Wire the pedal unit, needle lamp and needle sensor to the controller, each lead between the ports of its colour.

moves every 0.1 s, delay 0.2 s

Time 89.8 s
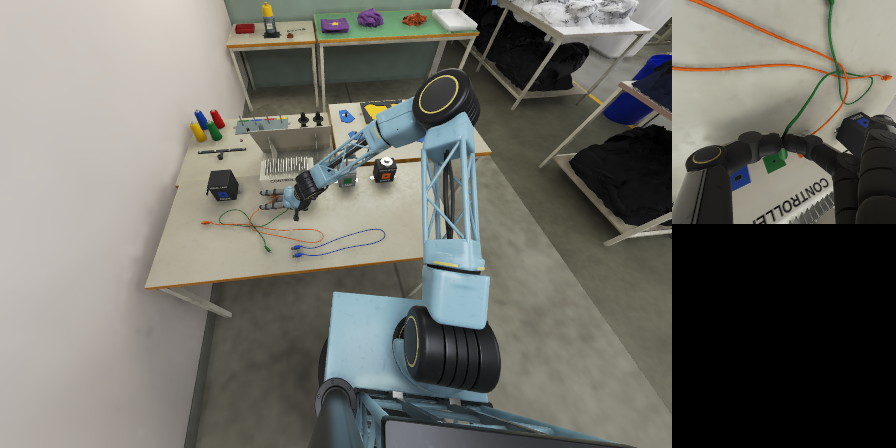C558 R448709406461588528408461494000t500485658i530614666m500508662r470624658e553567371

R498512508502500481500
R499515511502500485500
R498518513501500491500
R500514511501500496500
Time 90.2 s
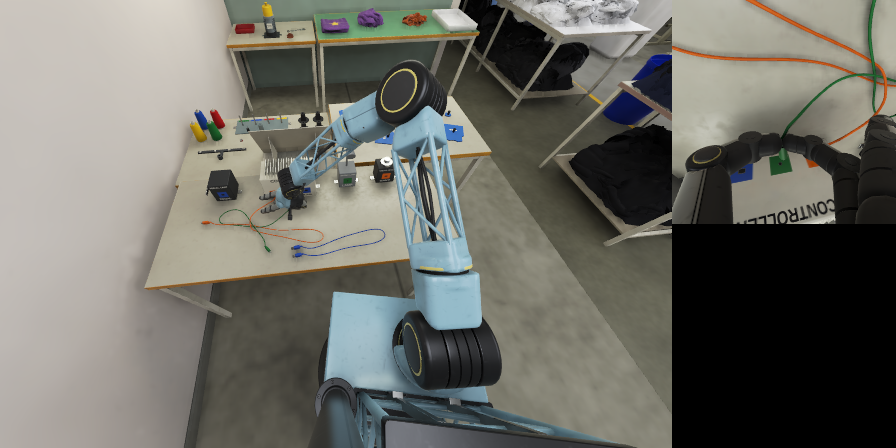C558 R447714410484594530401486493000t500485658i530614666m500508662r470624658e536568370

R500506505
hold
hold
R501500500
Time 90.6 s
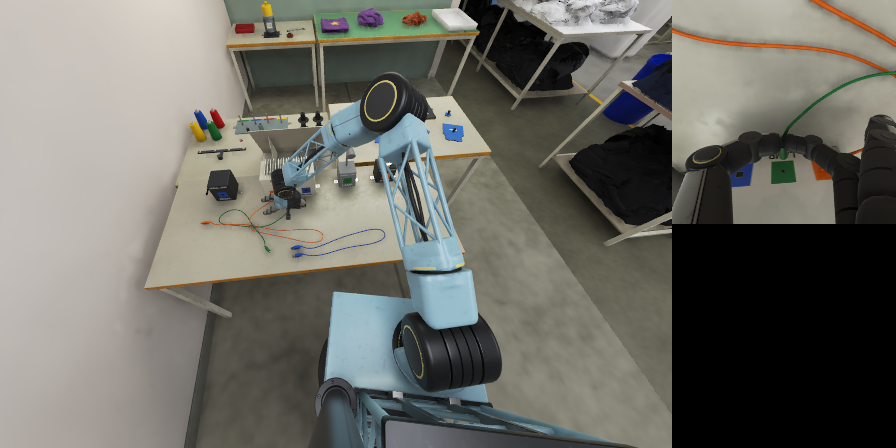C558 R447718413489594531401491492000t500485658i530614666m500508662r470624658e533571371

R501500500
R502499501
B500500501
R501500500 B501500503
